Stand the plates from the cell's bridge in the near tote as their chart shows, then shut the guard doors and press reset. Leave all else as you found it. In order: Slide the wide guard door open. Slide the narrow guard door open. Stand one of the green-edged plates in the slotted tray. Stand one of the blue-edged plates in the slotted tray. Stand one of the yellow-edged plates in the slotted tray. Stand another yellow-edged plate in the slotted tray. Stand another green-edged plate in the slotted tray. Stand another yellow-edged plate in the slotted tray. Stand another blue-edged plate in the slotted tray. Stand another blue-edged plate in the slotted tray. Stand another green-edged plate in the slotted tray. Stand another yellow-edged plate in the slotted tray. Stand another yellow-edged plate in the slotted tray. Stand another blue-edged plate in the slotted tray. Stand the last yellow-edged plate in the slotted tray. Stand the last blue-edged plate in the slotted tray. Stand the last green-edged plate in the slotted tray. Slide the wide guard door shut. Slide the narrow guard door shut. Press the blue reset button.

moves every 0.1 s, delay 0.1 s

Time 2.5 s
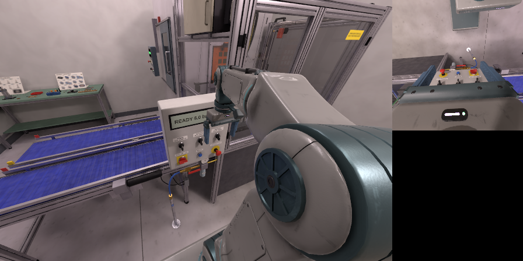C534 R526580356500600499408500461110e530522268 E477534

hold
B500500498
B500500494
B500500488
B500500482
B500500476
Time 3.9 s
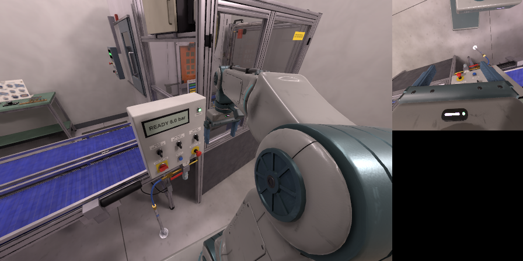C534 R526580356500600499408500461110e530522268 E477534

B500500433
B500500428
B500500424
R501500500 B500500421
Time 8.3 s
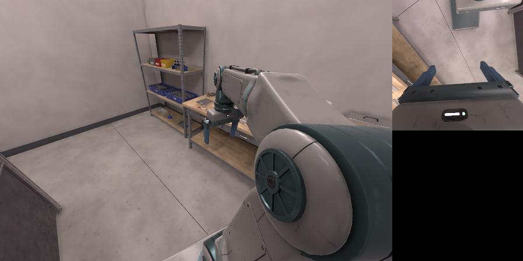C534 R525580356500600499408500461110e530522268 E477534

B552500499
B556500499
B559500499
B562500499
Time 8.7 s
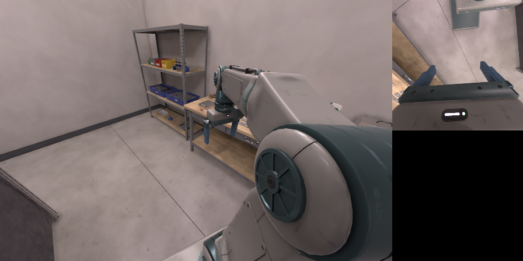C534 R526580356500600499408500461110e530522268 E477534

B566500499
B569500499
B571500499
B573500499
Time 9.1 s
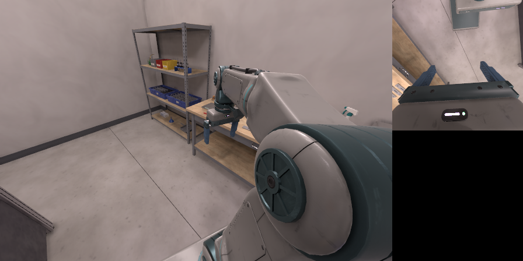C534 R526580356500600499408500461110e530522268 E477534

B574500499
B575500499
B576500499
B577500499
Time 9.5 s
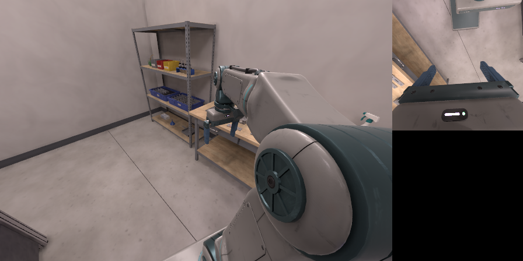C534 R526580356500600499408500461110e530522268 E477534

B577500499
B577500499
B575500499
B574500499
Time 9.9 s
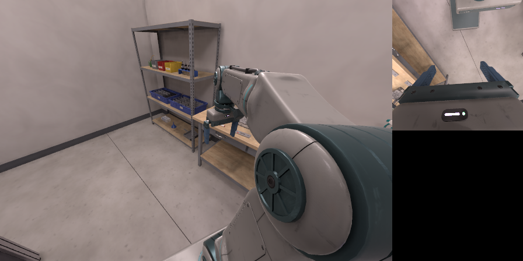C534 R526580356500600499408500461110e530522268 E477534

B572500499
B571500499
B568500499
B565500499
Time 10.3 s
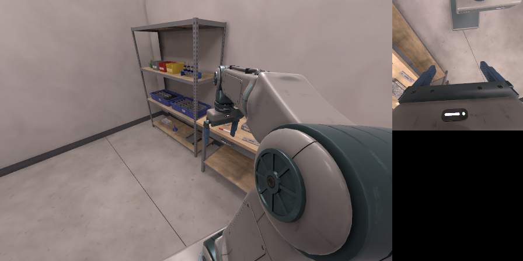C534 R526580356500600499408500461110e529522271 E477534

B562500500
B558500500
B555500500
B551500499
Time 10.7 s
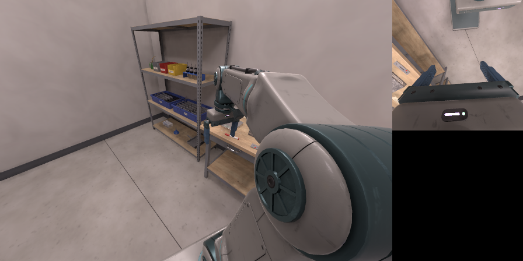C534 R526580356500600499408500461110e529522270 E477534

B546500499
B541500499
B537500500
B532500500
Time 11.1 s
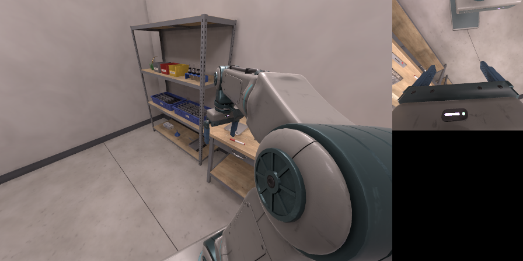C534 R526580356500600499408500461110e530522268 E477534

B527500500
B521500500
B516500500
B510500500
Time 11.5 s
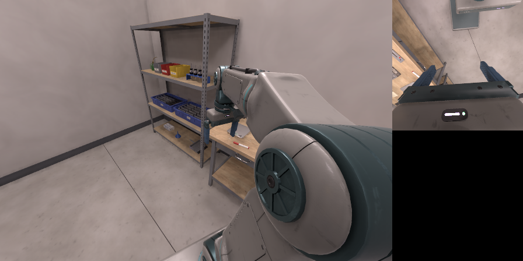C534 R526580356500600499408500461110e530522268 E477534

hold
B501500502
B501500508
B502500516
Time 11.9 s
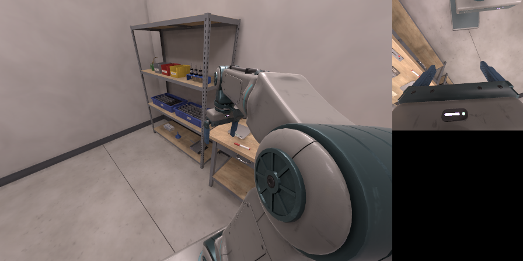C534 R526580356500600499408500461110e530522268 E477534

B503500524
B504500530
R499500500 B505500537
B506500543
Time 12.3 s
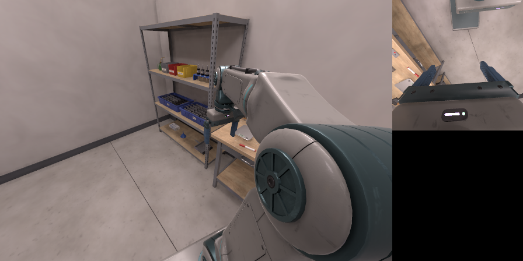C534 R526580356500600499408500461110e530522268 E477534

B507500549
B508500554
B509500559
B509501564
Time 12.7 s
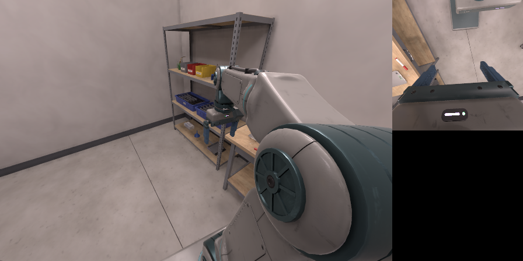C534 R525580356500600499408500461110e530522268 E477534

B509501569
B510501574
B511501577
R499500500 B512501580
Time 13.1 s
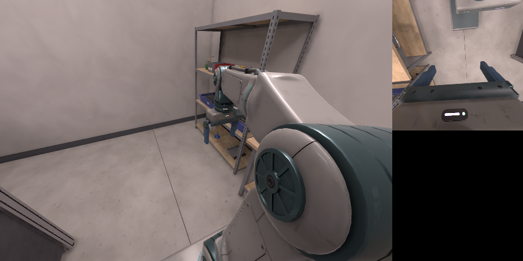C534 R525580356500600499408500461110e530522268 E477534

B512501582
B512501585
B512501587
B512501588
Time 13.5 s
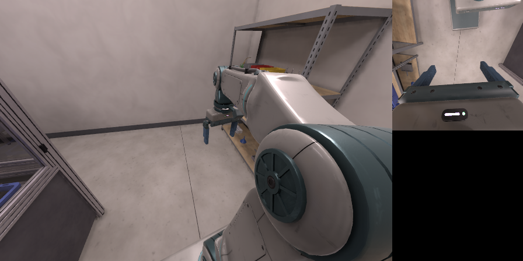C534 R525580356500600499408500461110e530522268 E477534

B512501588
B512501588
B512501587
B512501586
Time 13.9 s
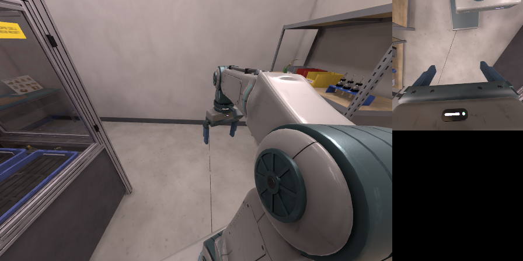C534 R525580356500600499408500461110e529522269 E477534

B512501584
B512501582
B511501578
B510501575
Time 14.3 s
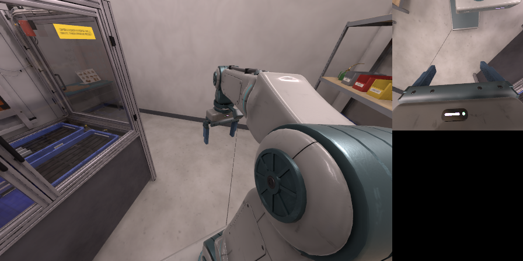C534 R525580356500600499408500461110e530522268 E477534

B510501571
B510501566
B509501561
B508501556
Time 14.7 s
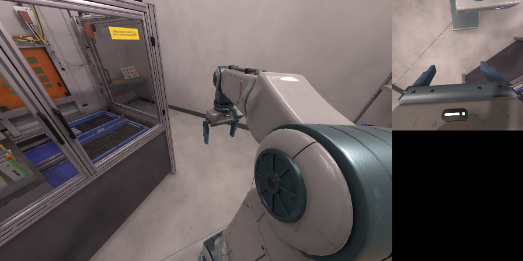C534 R525580356500600499408500461110e530522268 E477534

B507501550
R501500500 B506501544
B505501538
B504501532
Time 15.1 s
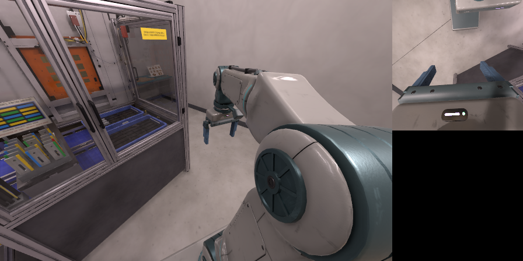C534 R525580356500600499408500461110e530522268 E477534

B503501525
B503501518
B502501512
R501500500
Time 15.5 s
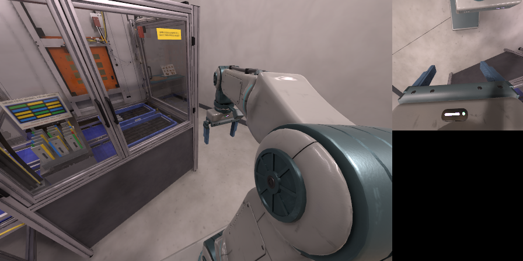C534 R525580356500600499408500461110e530522268 E477534

hold
hold
hold
hold
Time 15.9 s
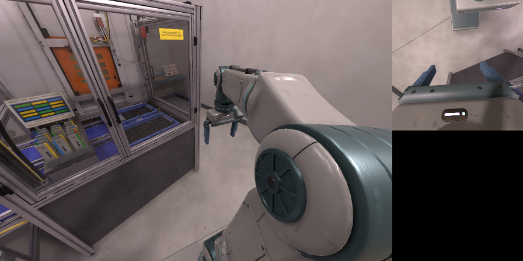C534 R526580356500600499408500461110e530522268 E477534

B500500500 E508500
E532501
E565502
E596503
E614504
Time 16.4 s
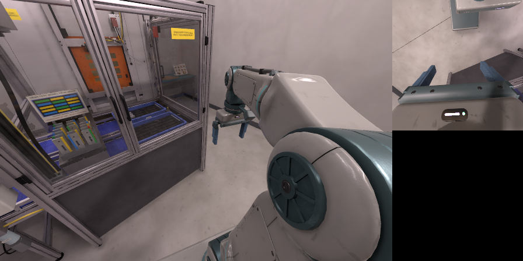C534 R539580352500600499404500471110e534522265 E483534

E614504
E596503
E563502
hold
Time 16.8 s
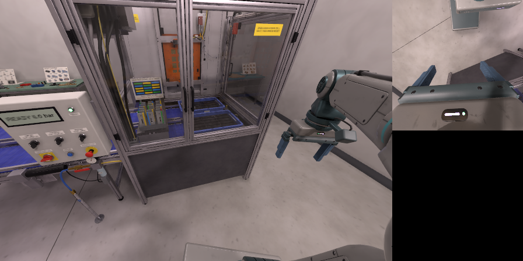C535 R590580323500600499401500517110e546522246 E510535

hold
hold
hold
hold
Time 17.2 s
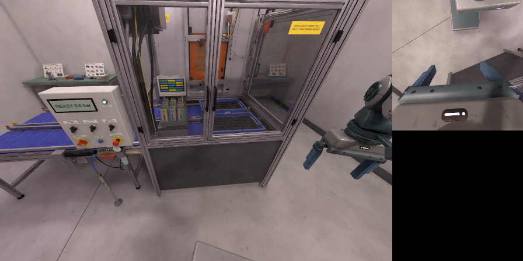C535 R600580312500600499404500528110e548522241 E516535

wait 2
R501500502
R502501508501500498500
R504503516503499497500
R505505525505498495500
R506507535507498493500
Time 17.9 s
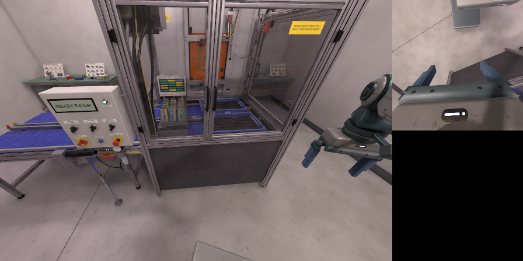C535 R601580315502600501404502527110e549522243 E516535

R507508545509498492500
R506508553512497491500
R504508561514496490500
R501508568516495490500
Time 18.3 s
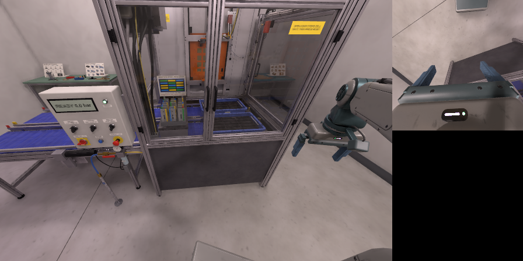C535 R604584333513598514404509525110e550521250 E516535

R497507575517495490500
R492506580519494490500
R485505583522493491500
R477503583523492492500
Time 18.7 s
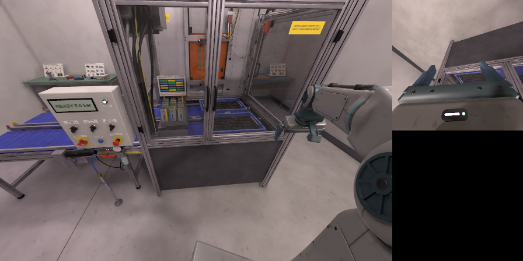C535 R602588368525588541404518520110e552523266 E516535

R470502582524492494500
R463501580525491496500
R457499575525490498500
R452497569525490499500
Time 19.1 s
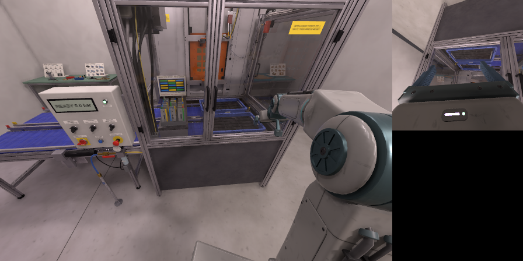C535 R591589398525570567403520516110e551525277 E516535

R449496561525490500500
R446497553524490502500
R447496545522491504500
R449495537521491505500e493513527
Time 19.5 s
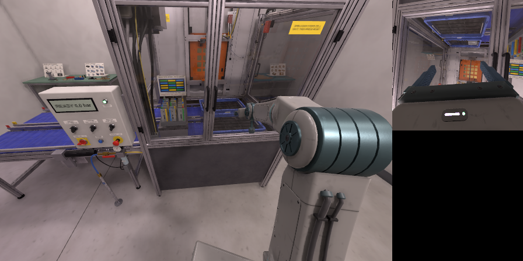C535 R568588426512540591401514507110e550531293 E516535

R451495529520492505500e492513524
R454496522517492505500e493512521
R461496516515493505500
R467497511513494505500
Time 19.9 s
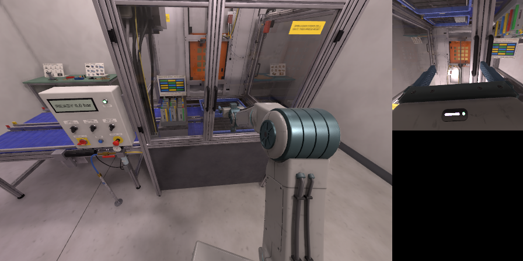C535 R548586438500515599400506499110e547536303 E516535

R474498508510495505500
R480498505507496503500
R487498503505498502500
R493499501503499501500
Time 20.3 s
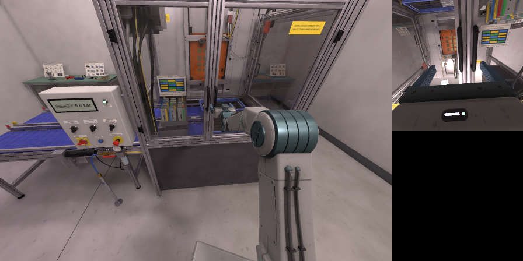C535 R539585441493503600400501493110e546539306 E516535

hold
hold
hold
hold
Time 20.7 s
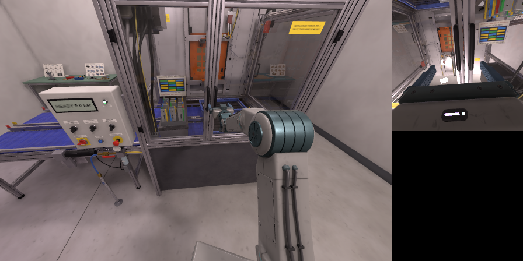C535 R537585441492500600400500492110e545540307 E516535

R498500517500500500460
R497500535500500500460
R496502548500500500460
R495501549500500500465
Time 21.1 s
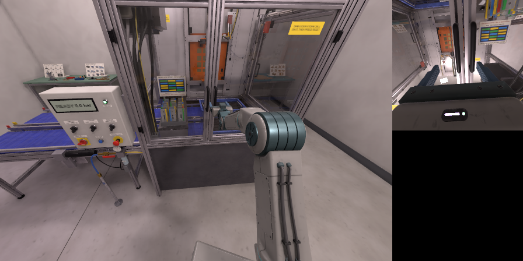C535 R537585449492500600400500492077e545543312 E516535

R496499544
R497499536
R498500521
R499500507500500501460
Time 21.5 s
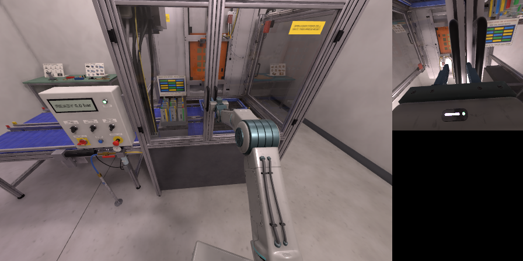C535 R535585467493500600400500493042e544556325 E516535

R500499500500500500460
R499499499500499500483
hold
R500499498
R502499489
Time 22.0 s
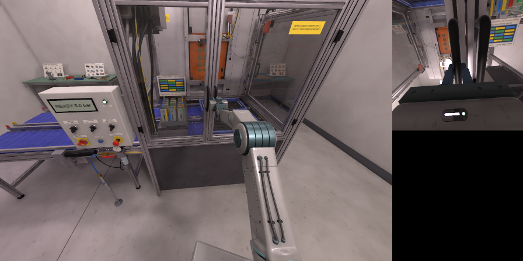C535 R535585469492500600400499492018e544558326 E516535

R504499477
R507499462
R510499450
R513500446500502500500
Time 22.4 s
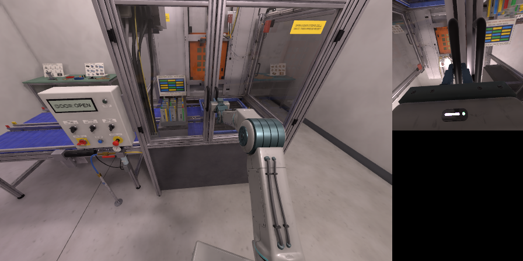C535 R536585460491500600400499491018e546551320 E516535

R515500447
R516500449
R518500449
R520500449500502500500
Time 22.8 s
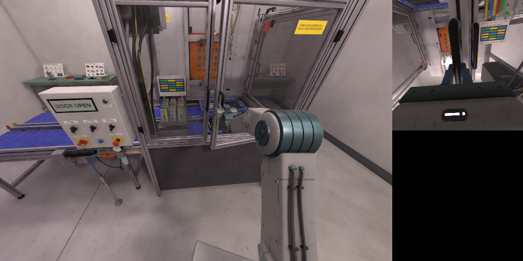C535 R542585438491500600400499491018e549538304 E516535

R521500450
R523500450
R524501451499502500500
R527501451499503500500
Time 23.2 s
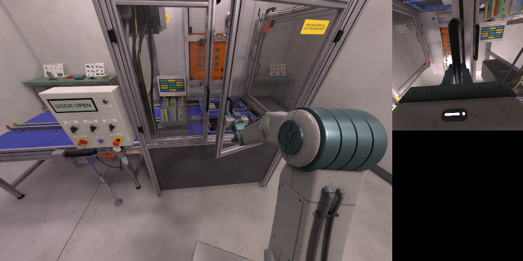C535 R550585416491499600400499491018e551529289 E516535

R528501452
R530501452500503500500
R531501453
R533501454500503500500
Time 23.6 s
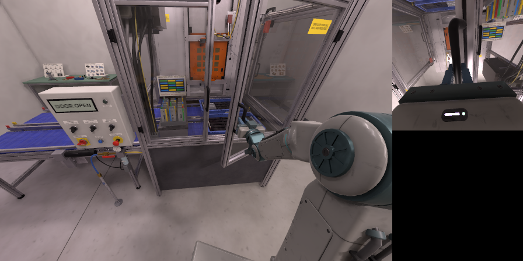C535 R564585393494500600400500494018e552524271 E516535

R534501455499504500500
R536501456499504500500
R538501457500504500500
R540501457500505500500
